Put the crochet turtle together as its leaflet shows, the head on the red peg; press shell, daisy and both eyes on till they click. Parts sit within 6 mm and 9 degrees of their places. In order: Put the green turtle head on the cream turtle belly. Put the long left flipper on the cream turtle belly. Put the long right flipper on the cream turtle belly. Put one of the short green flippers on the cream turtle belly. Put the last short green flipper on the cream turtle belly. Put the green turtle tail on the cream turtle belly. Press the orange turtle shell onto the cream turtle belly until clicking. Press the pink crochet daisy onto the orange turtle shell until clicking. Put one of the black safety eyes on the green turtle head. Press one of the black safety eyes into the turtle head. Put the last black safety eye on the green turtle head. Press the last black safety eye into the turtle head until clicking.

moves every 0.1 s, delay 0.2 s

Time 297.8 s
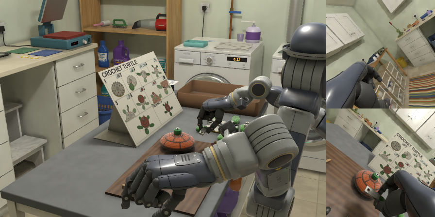C520 R541623545471595513411468534003t515535624i516560625m507545563r490542556l478542551e641614498 L497590380451587496587550507027t515482624i515424625m507456574r490460566l479461560e565617425

R531502542504498502500
R530502543504498502500
R530502544504498502500e515504515
R530503544503497502500e506500503
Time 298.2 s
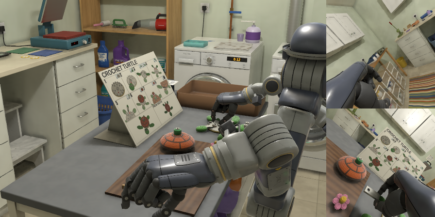C520 R554623564467593518412463530003t515535624i516560625m507545563r490542556l478542551e652624515 L497590380451587496587550507027t515482624i515424625m507456574r490460566l479461560e565617425

R528504543503496501500e500502507
R521504541504491499500
R512505536503483497500
R503505529502479495500
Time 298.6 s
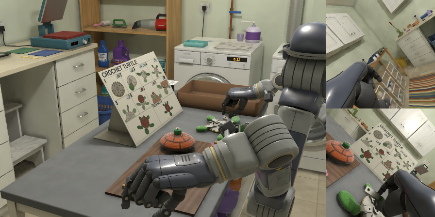C520 R566624582464591521411460522003t515535624i516560625m507545563r490542556l478542551e656625520 L497590380451587496587550507027t515482624i515424625m507456574r490460566l479461560e565617425

R496505520501477494500
R491504513501477493500
R488503510500477493500
R487503508500477493500
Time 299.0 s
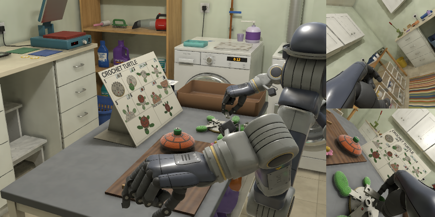C520 R566627593466593513406467491003t515535624i516560625m507545563r490542556l478542551e659627548 L497590380451587496587550507027t515482624i515424625m507456574r490460566l479461560e565617425

R486503507500477494500
R486503507500477494500
R486503507500477493500
R486503506500477493500
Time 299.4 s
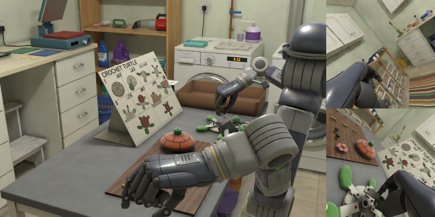C520 R560629596474596502412477459003t515535624i516560625m507545563r490542556l478542551e657619575 L497590380451587496587550507027t515482624i515424625m507456574r490460566l479461560e565617425

R485504506500478493500
R485504506500478493500
R485503506500477494500
R486504506501478494500
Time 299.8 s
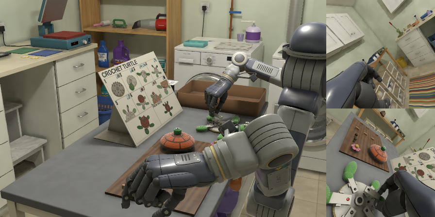C520 R553631599485599495429486431003t515535624i516560625m507545563r490542556l478542551e646607591 L497590380451587496587550507027t515482624i515424625m507456574r490460566l479461560e565617425

R488506506501480494500
R491508504501485495500
R495511502500492498500
R499510501500497499500
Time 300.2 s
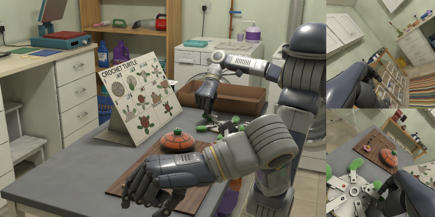C520 R547633601496600493454492412003t515535624i516560625m507545563r490542556l478542551e628593598 L497590380451587496587550507027t515482624i515424625m507456574r490460566l479461560e565617425

R502505501
hold
hold
hold
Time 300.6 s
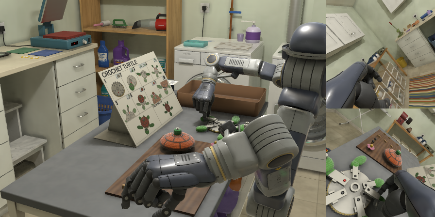C520 R546636602498600492458492410003t515535624i516560625m507545563r490542556l478542551e622590597 L497590380451587496587550507027t515482624i515424625m507456574r490460566l479461560e565617425

R500504500500499501500
R500508499500498502500
R500507499500499502500
R501504500
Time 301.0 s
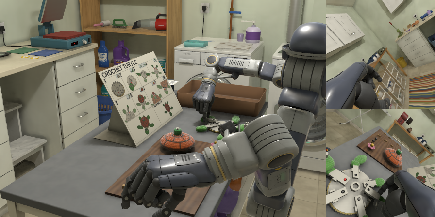C520 R546638602498600492459492409003t515535624i516560625m507545563r490542556l478542551e622590597 L497590380451587496587550507027t515482624i515424625m507456574r490460566l479461560e565617425

R502502502
R503501503
R502502502
R501503500
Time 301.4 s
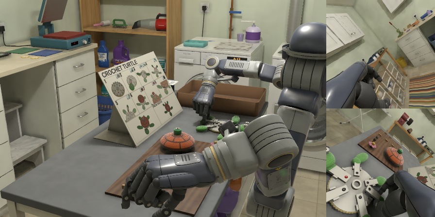C520 R546639602496600492459492409003t516535624i516560625m507545563r490542556l478542551e622591596 L497590380451587496587550507027t515482624i515424625m507456574r490460566l479461560e565617425

R501502499
R501502499
hold
hold
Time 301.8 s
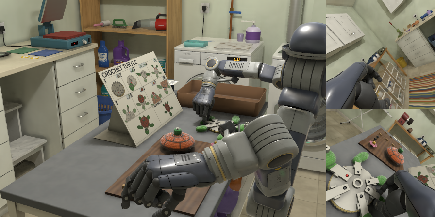C520 R546641602496600492459492409003t516535624i516560625m507545563r490542556l478542551e622591596 L497590380451587496587550507027t515482624i515424625m507456574r490460566l479461560e565617425

hold
Rt500507498i501493498
Rt500499500i500499500
Rt500499500i500501500
Rt500498500i500503500
Rt500497500i500504500
Rt500494500i500505500m500500502r500499502l500499501
Rm500501504r501497503l501498505
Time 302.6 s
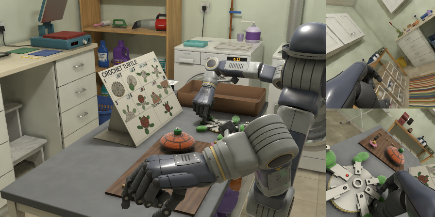C520 R546641602496600493459492409007t515532624i515563625m507545563r490542556l478542551e622591596 L497590380451587496587550507027t515482624i515424625m507456574r490460566l479461560e565617425

Rm500500505r500499506l500499503
Rm499498507r500500504l501499505
Rr500499503l501499504
Rm500499504r500500502
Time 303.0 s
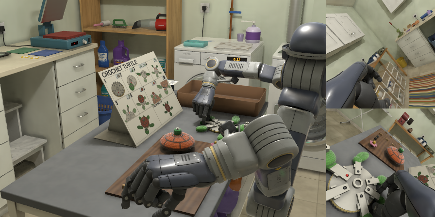C520 R546641602496600493459492409014t515527624i515567626m507545568r490540561l478540555e622591596 L497590380451587496587550507027t515482624i515424625m507456574r490460566l479461560e565617425

Rm500500502r500500502l500500502
R502494499m500500502r500500502
R501485498500501501500r500500502l500500501e505496505
R499480494502505504500t500493500i500506500
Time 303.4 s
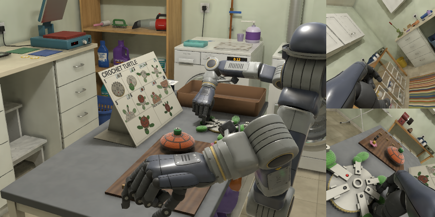C520 R546641602496600493459492409014t515527624i516568626m506543573r490540564l479539559e622591596 L497590380451587496587550507027t515482624i515424625m507456574r490460566l479461560e565617425

R495481485505511508500
R492483477506518511500
R488483470504523512500
R484483465501527512500r500500501
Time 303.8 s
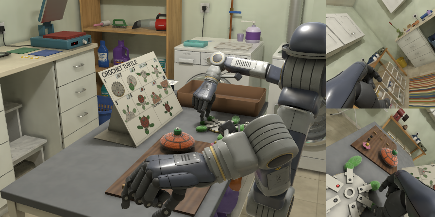C520 R544633598488599499450493414022t515521624i516573626m506543574r490540565l478539559e629594597 L497590380451587496587550507027t515482624i515424625m507456574r490460566l479461560e565617425

R482483463497528510500
R481483462494529507500
R481484462492529506500
R481485462491529505500
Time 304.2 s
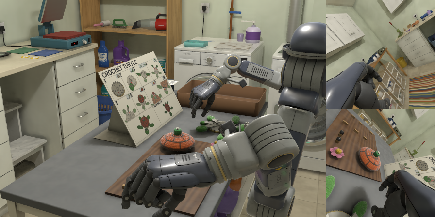C520 R536626583474596506421483441024t515520624i516574626m506543574r490540566l478539559e639607589 L497590380451587496587550507027t515482624i515424625m507456574r490460566l479461560e565617425

R481485462491529504500
R480486462490529503500
R480488463490529502500
R481490463492529500500
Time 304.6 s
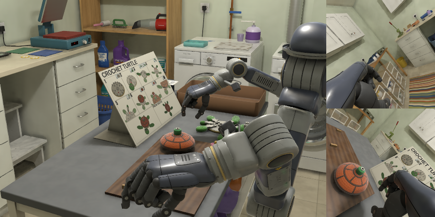C520 R527619566471595506406472482024t515520624i516574626m506543574r490540566l478539559e636614580 L497590380451587496587550507027t515482624i515424625m507456574r490460566l479461560e565617425

R481490465495529498500e456488485
R483494470497526497500
R490502481499517498500
R496508490499508499500
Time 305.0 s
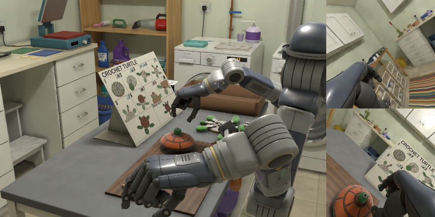C520 R519615551475596507407474525024t515520624i516574626m506543574r490540566l478539559e621612572 L497590380451587496587550507027t515482624i515424625m507456574r490460566l479461560e565617425

R500506497500503500500
R502501500500501500500
hold
R501499500
